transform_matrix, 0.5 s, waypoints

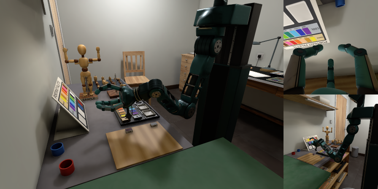R 633 -86 958, 98 -20 3, 14 74 65, 49, tips 0 -33 153, 28 16 153, -29 17 153. Base. Camera 795 501 1215, -50 -78 -37, -84 54 -1
matrix: 0.153 0.139 0.978 0.633 0.637 0.743 -0.205 -0.086 -0.755 0.655 0.025 0.958; gripper: 0.049; thumb: 0.000 -0.033 0.153; index: 0.028 0.016 0.153; middle: -0.029 0.017 0.153
base: 0.000 0.000 0.000

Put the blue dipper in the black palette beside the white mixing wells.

matrix: -0.252 0.039 0.967 0.692 0.127 0.992 -0.007 -0.075 -0.959 0.121 -0.255 0.950; thumb: 0.000 -0.034 0.153; middle: -0.029 0.016 0.152
